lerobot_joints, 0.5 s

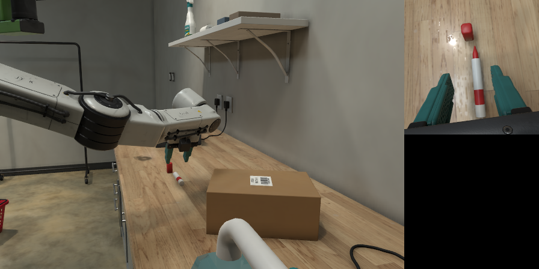R joints -39 66 -72 50 -89 68 -60, 483 656 79, -44 38 -82, 66 76 0, 50. Torso joints 510. Camera 1070 -243 361, -47 86 -19, 88 48 0
{"j1.pos": -38.5, "j2.pos": 66.2, "j3.pos": -71.8, "j4.pos": 50.0, "j5.pos": -89.3, "j6.pos": 68.2, "j7.pos": -60.2, "grip.pos": 53, "t1.pos": 509.6}

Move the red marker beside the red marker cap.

{"j1.pos": -38.9, "j2.pos": 63.6, "j3.pos": -72.8, "j4.pos": 48.4, "j5.pos": -91.1, "j6.pos": 63.7, "j7.pos": -59.2, "grip.pos": 53, "t1.pos": 509.6}
